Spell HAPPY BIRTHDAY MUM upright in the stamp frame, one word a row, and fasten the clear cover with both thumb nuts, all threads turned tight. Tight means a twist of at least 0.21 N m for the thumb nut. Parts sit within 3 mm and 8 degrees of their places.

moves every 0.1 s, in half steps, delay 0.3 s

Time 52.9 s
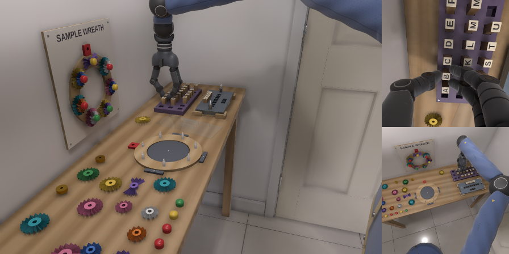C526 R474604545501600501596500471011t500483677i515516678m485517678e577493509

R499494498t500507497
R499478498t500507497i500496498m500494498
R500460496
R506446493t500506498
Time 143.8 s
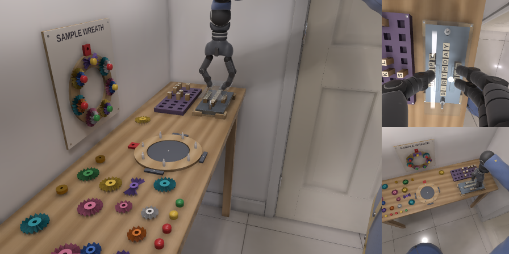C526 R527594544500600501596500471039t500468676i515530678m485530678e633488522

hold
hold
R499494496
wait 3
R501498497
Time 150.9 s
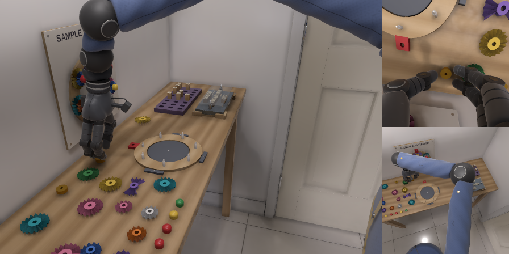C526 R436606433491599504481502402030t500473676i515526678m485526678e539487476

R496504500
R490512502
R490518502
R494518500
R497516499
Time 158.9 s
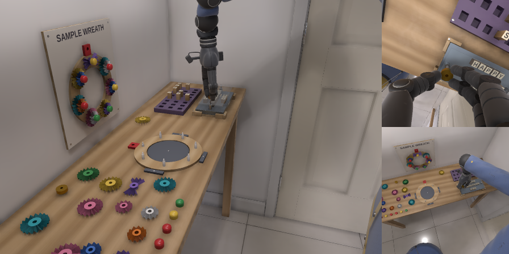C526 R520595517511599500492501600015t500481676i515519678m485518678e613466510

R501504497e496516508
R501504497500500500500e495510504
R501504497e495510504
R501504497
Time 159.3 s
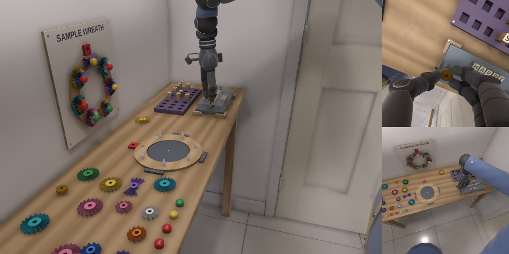C526 R519596517510600500491501600015t500481676i515519678m485518678e614470512

R501504497
R501504497
Rt500507497i500493498m500494498
R501500497t500508497
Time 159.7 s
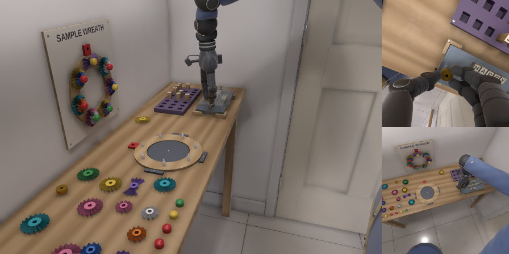C526 R519598517510599500491501600015t500481676i515519678m485518678e614471513

Ri500492497
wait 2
R501498497500516500500
R501496497500534500500
R501496497500554500500
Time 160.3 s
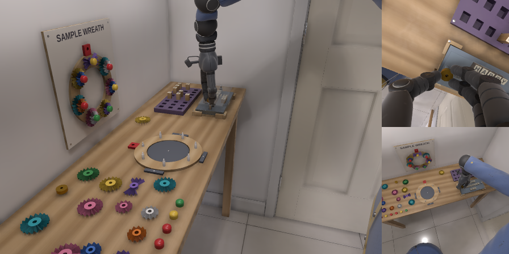C526 R519598517510600500491501600015t500481676i515519678m485517678e614472513

R499496498500570500500
R499496498500584500500
R499496498502594499500e514530516
R500496500502596499500
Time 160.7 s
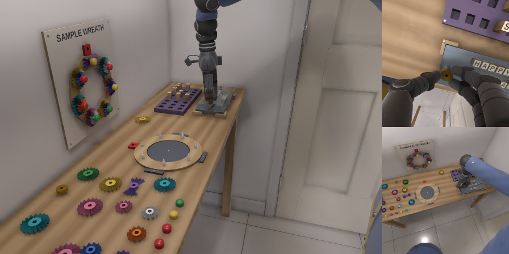C526 R519598517509600498516501599015t500481676i515519678m485517678e615474515

R500496500500594500500
R502496499500594500500e528534517
R502496499500594500500
R502496499500592500500e528528513
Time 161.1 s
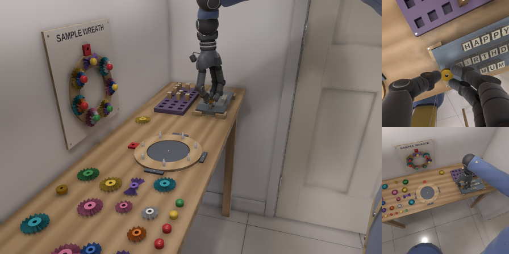C526 R518598517506600493575500566015t500480676i515519678m485517678e619481518

R502496499500592500500
R502496499500592500500
R502496499503592501500e523524511
R502496499502590499500
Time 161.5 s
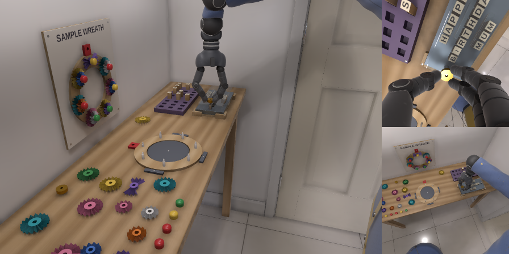C526 R518598518500600491600500500015t500480676i515519678m485517678e626487522

R502496499500592500500
R502496499500592500500e515516505
R502496499500590500500
R502496499500588500500
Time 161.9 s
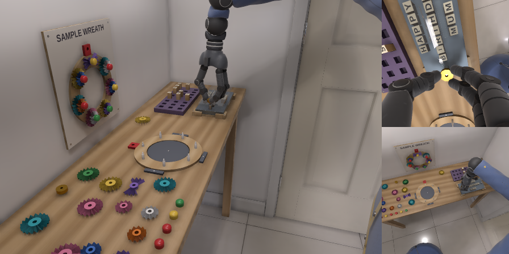C526 R518598518494600494576501435015t500480676i515519678m485517678e631492524

R501498497502588499500e501510504
R503496497502588499500
R503496497500588500500
R501498497500586500500e487504500
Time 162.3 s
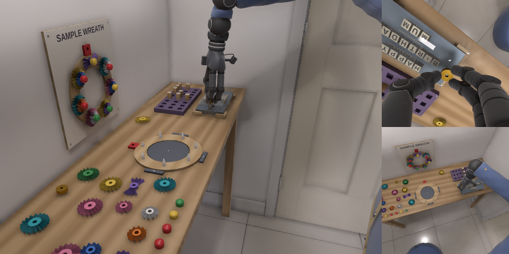C526 R519598518491600500517501401015t500481676i515519678m485518678e634495525

R501496497500588500500t500508497i500493498m500493498
R501496497502588499500
R501498497502588499500e475492496
R500498496500586500500e472470489
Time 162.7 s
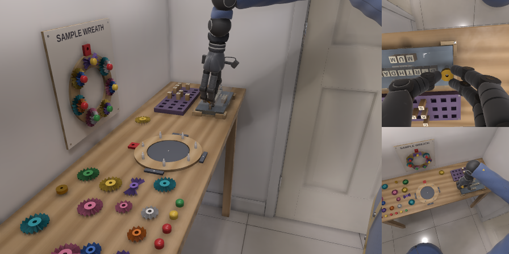C526 R519599518493600506452501412015t500481676i515519678m485518678e632496525

R500498496500586500500
R501498497500588500500e475496496
R500498496500588500500e471478490
R500498496500588500500e471478490
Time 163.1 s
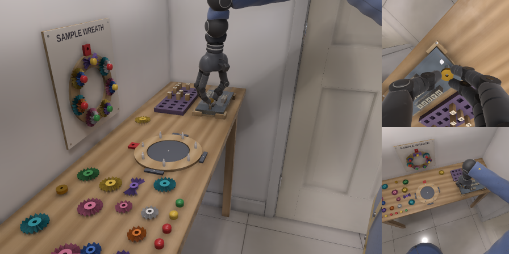C526 R519599518498600509407502463015t500481676i515520678m485518678e627493524

R500498496500592500500
R501498497500594500500e478502498
R499498498499588498500e473468484
R500498496499576498500e478458480
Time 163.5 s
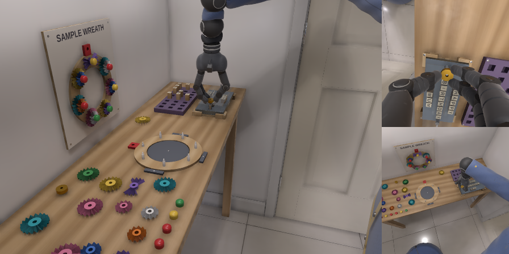C526 R519599517504600509404501529015t500481676i515520678m485518678e622489522

R500498496502554499500
R501498497502532499500
R502498499500514500500
hold
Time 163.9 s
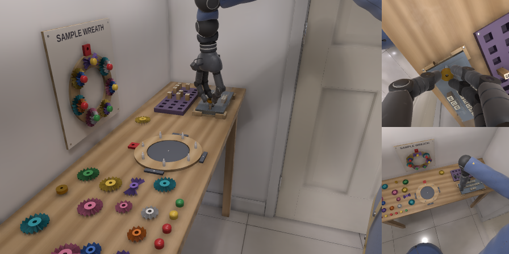C526 R519599517509599505443502582015t500481676i515520678m485517678e617484519

hold
R503498497497496510500t500506498i500495498m500495498
R503498497494488519500t500502499i500498499m500499499
R504498499495472515500t500499500i500501500m500501500e544510509
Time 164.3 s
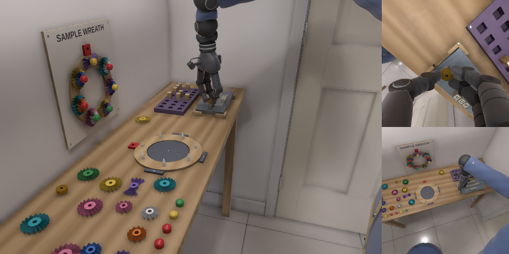C526 R519599517510599504456501590015t500481676i515519678m485517678e616484519

R502500499498452505500t500497500i500502500m500502500
R499498496498430501500t500496500i500503500m500504501
R501498497500416500500t500496500i500504500m500506500e499490496
R502496499500410500500t500496500i500503500m500506500
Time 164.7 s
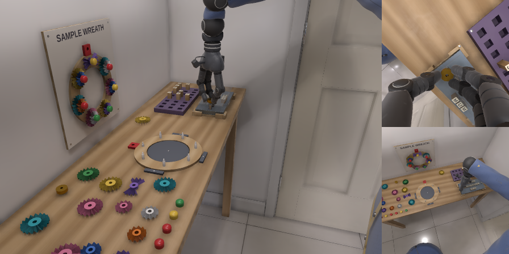C526 R519599517501600501447500585016t500480676i515521678m485518678e624486521

R501494497500408500500m500506500e498486494
R502496499500408500500m500502500
R500496500500406500500e493486494
R498498501500406500500m500499500
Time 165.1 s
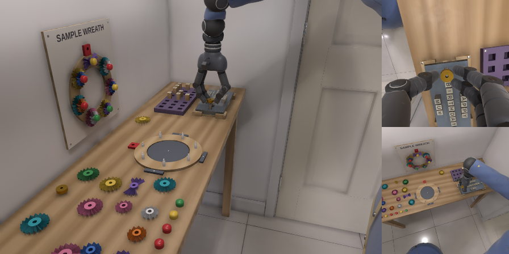C526 R519599517501600501408501539026t500475676i515524678m485523678e625483520

R497496499500404500500e493484492
R500498500500404500500m500499500
R499496498500406500500e492482490
R499496498500404500500
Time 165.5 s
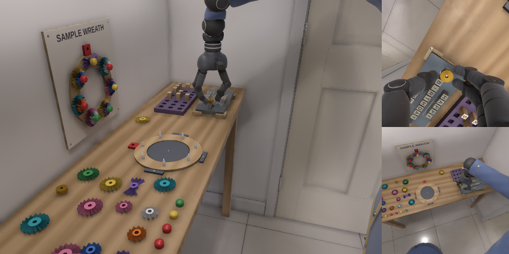C526 R519599518501600501405501468028t500474676i515525678m485526678e624479518

R497496499500404500500e490482491
R497496499500404500500
R497496499500406500500e490480489
R499498496501404502500
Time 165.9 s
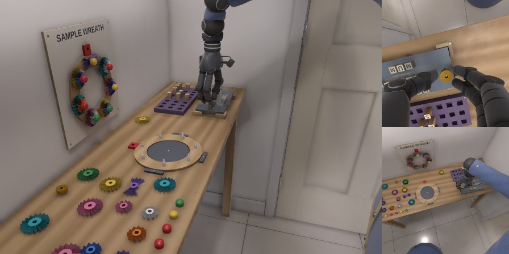C526 R519599518501600500452501412028t500474676i515525678m485525678e622475516

R498496494501404502500e487480488
R499496496500406500500
R499496496500406500500e486478486
R499498496500406500500
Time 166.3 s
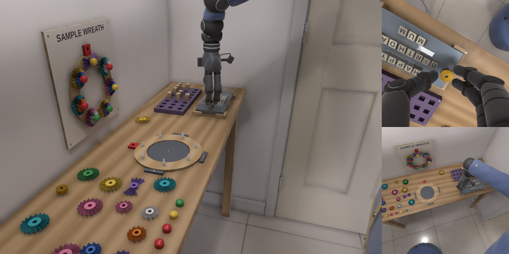C526 R519599518501600500524500403028t500474676i515525678m485525678e620470513

R499496496501408502500e493492494
R500496494501410502500e498502501
R502496495500410500500e497506503
R500496496500410500500e497506503
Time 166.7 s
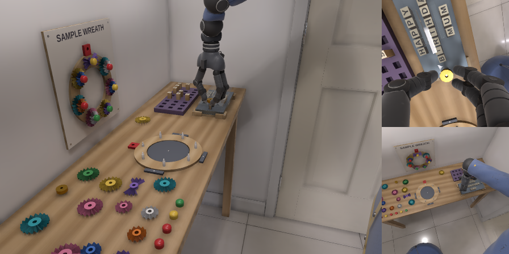C526 R518599518501600500583499444028t500474676i515525678m485525678e617464510

R500498494500408500500e497506503
R502498493500408500500e497506503
R502498495500410500500e499506503
R503496497500410500500e499506503
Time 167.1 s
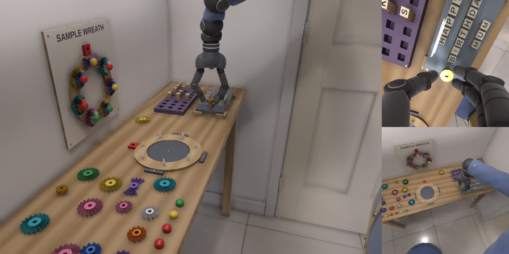C526 R518599518501600500599499510028t500474676i515525678m485525678e617463509

R503496497500408500500e499506503
R500496496500408500500e500506504
R501498497500414500500e509526518
R504498499500420500500t500501500i500498500m500498500e519556534
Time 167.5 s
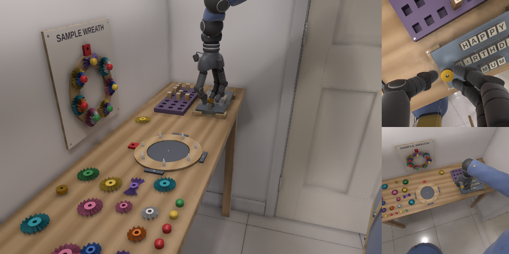C526 R518599517501600500569499573028t500474676i515525678m485525678e618463509

R504498499500440500500t500504500i500494500m500495500e521562535
R501496497500466500500m500495500e512548526
Rt500504500i500494500m500495500
R500496496500504500500t500504501i500494500m500499500
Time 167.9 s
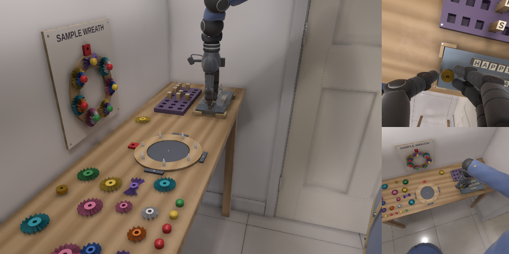C526 R519599517501600501508499600028t500474676i515525678m485524678e620469513

R500496496500528500500t500504500i500499499
R499498498500552500500t500505500
R499498498500570500500t500502499i500495498m500495499
R499498498502586499500t500505498i500492498m500492498
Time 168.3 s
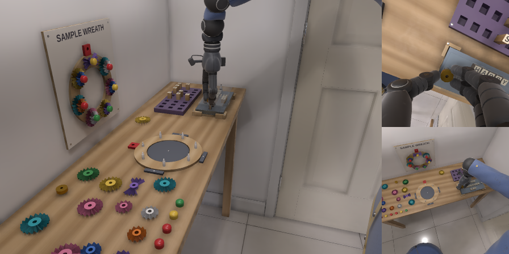C526 R519599517501600500494500600019t500479677i515520679m485521679e622474516

R500498500502594499500t500509496i500489497m500490497
R499496498500594500500e502522510
R499496498500594500500i500491497m500493497
R499496498500592500500
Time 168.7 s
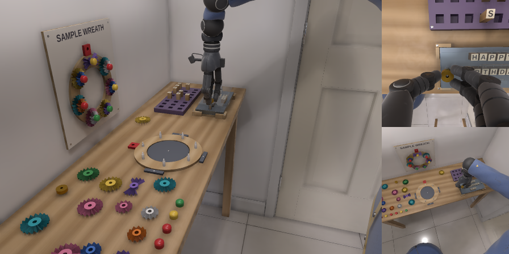C526 R518599517501600501545499589016t500481677i515519678m485520678e623478518

R500498500500592500500e500514504
R502496499500590500500e498502501
R501496497502586499500
R502496499502588499500
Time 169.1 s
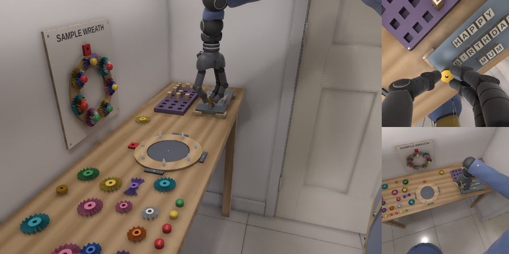C526 R518599517501600500593499538014t500481676i515518678m485518678e623483520

R502496499500592500500e502516506
R502496499500594500500
R502496499500592500500
R502496499500594500500
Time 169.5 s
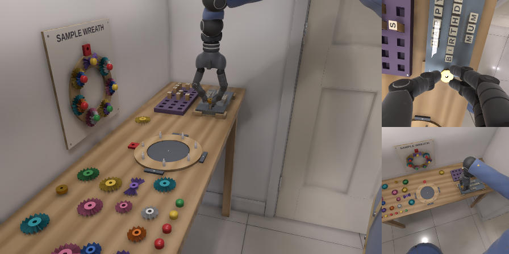C526 R518599518501600501596499471014t500481677i515517678m485518678e624485521

R502496499500594500500e502516506
R504496499500592500500
R503496497502592499500
R503496497502594499500e500518506
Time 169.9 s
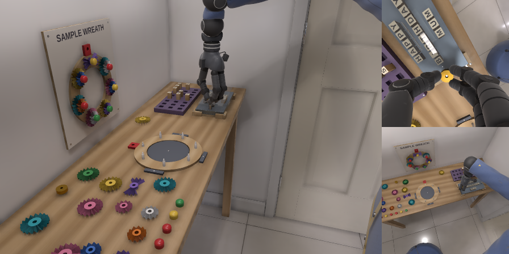C526 R518599518501600500552500414014t500481676i515517678m485518678e625489522

R503496497500594500500
R503496497500594500500e502516506
R503496497500594500500
R503496497500594500500e501514504
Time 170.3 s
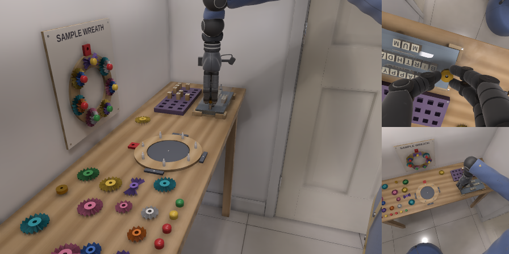C526 R519599518501600501483501402014t500481676i515517678m485518678e625492523

R503496497500594500500
R501496497500594500500
R500496496500592500500e501504502
R500496496500588500500e499492498
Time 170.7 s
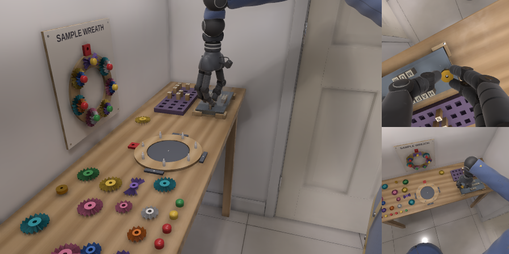C526 R519599518501600500421501438014t500481676i515517678m485519678e626494524

R500496496502586499500
R500496496502586499500
R500496496501588502500e499488496
R500496496501584502500e498460488
